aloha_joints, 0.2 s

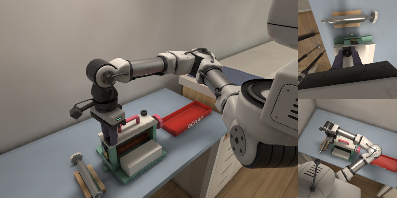R joints 39 95 -80 124 -80 95 -10, 596 160 151, -1 1 -100, 99 11 0, 26. Torso joints 658. Base. Camera 182 360 555, 65 -57 -50, -66 -75 0
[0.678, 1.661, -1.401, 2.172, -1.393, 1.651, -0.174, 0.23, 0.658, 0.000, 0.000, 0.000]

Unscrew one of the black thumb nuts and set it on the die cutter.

[0.672, 1.626, -1.379, 2.172, -1.415, 1.691, -0.688, 0.00, 0.656, 0.000, 0.000, 0.000]
